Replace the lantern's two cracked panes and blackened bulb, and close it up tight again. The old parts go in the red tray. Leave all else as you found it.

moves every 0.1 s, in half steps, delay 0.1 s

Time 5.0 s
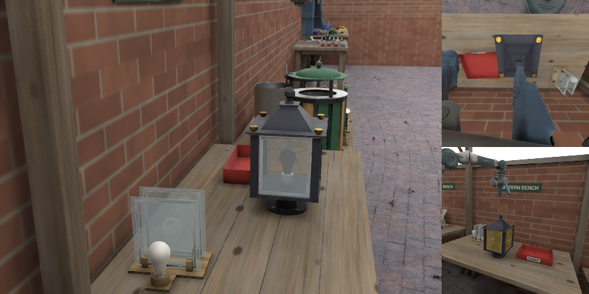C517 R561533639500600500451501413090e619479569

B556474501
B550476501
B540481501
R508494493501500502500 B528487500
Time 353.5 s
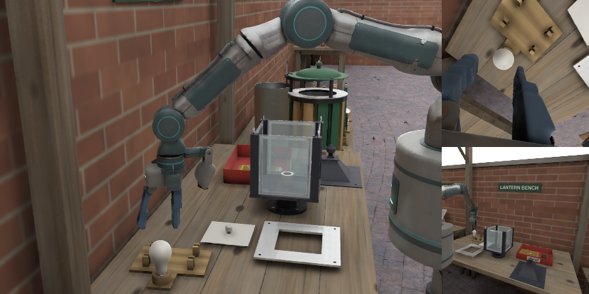C517 R469637519500600500596500526066e546516526

R501528502
R501542502
R500542500500502500500
R502542501
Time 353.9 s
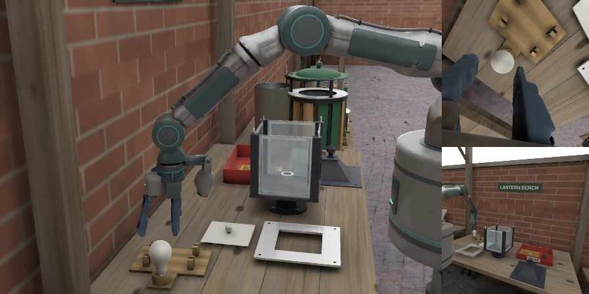C517 R468645519500600500597500526066e544522526

R502538501
R504538501
R502534500
R500528500
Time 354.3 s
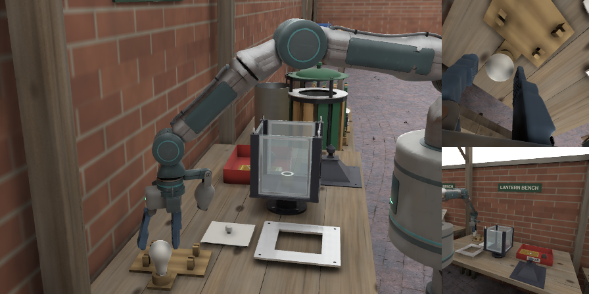C517 R468652519500600500597500525066e543527526

R496518499
hold
hold
hold
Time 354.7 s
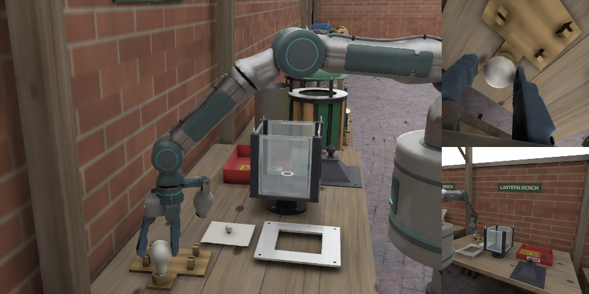C517 R467656519500600500597500525066e542532526

R504498501500500500486
R501498502
hold
hold
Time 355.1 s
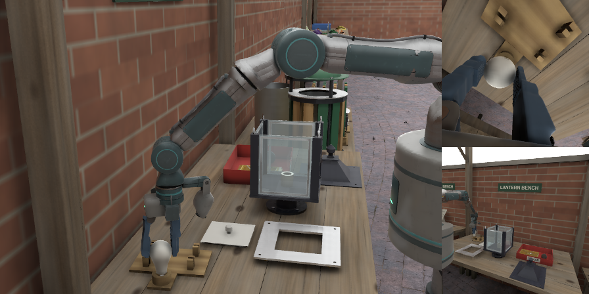C517 R467656519500600500597500525055e542532526

R504496501
R504496501500500502497
hold
hold
R502478500
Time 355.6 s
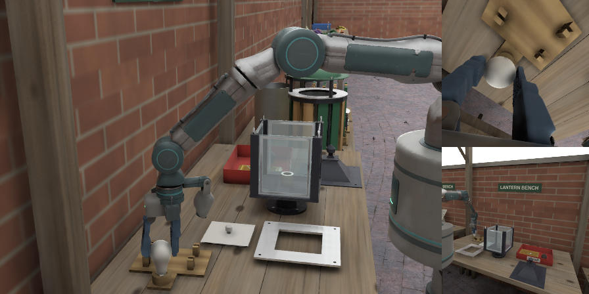C517 R467656519500600500597500525055e542532526

R502460500
R502444500
R504440501
R504426501
